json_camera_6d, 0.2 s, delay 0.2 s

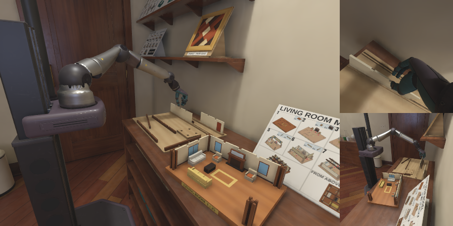R 83 -68 1262, -2 95 31, 88 -13 46, 17, tips 15 31 124, 24 62 125, 6 63 126, -10 40 66, -21 39 59. Base. Camera 460, 2 -95 -32
{"arm": {"position": [0.083, -0.068, 1.262], "rotation": [-0.482, -0.284, 0.829, 0.876, -0.133, 0.464], "gripper": 0.017, "thumb": [0.015, 0.031, 0.124], "index": [0.024, 0.062, 0.125], "middle": [0.006, 0.063, 0.126], "ring": [-0.010, 0.040, 0.066], "little": [-0.021, 0.039, 0.059]}, "base": [0.000, 0.000, 0.000]}

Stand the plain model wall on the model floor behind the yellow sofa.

{"arm": {"position": [0.082, -0.066, 1.263], "rotation": [-0.483, -0.284, 0.828, 0.876, -0.135, 0.464], "gripper": 0.017, "thumb": [0.015, 0.030, 0.124], "index": [0.024, 0.062, 0.125], "middle": [0.006, 0.063, 0.126], "ring": [-0.010, 0.040, 0.066], "little": [-0.021, 0.039, 0.059]}, "base": [0.000, 0.000, 0.000]}
